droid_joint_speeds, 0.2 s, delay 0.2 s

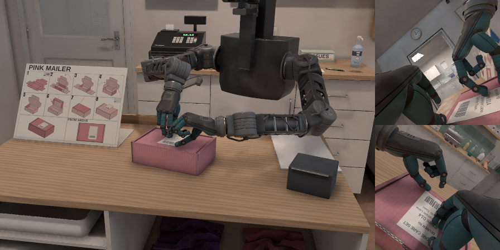R joints 85 18 -76 79 56 -73 45, 661 10 87, 3 2 -100, 96 27 3, 23, tips 16 30 123, 24 68 125, 6 67 125, -10 40 65. L joints 63 31 -52 67 124 -35 -62, 742 85 106, 40 -62 -68, -39 55 -74, 11, tips 13 -27 125, 16 -64 126, 7 -43 74, -10 -41 66. Torso joints 217. Base. Camera 1608 750 547, -77 -54 -34, -58 82 0

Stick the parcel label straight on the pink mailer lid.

[0.01, -0.05, -0.01, -0.07, -0.03, -0.03, 0.05, 0.00, 0.003, -0.053, -0.009, -0.007, 0.057, -0.015, 0.000, 0.089, -0.015, 0.000, 0.000, 0.000, 0.08, 0.50, -0.07, 0.48, 0.14, 0.00, 0.27, 0.92, 0.000, 0.000, 0.000, 0.000, 0.000, 0.000, 0.000, 0.000, 0.000, 0.000, 0.000, 0.000, -0.002, 0.000, 0.000, 0.00]
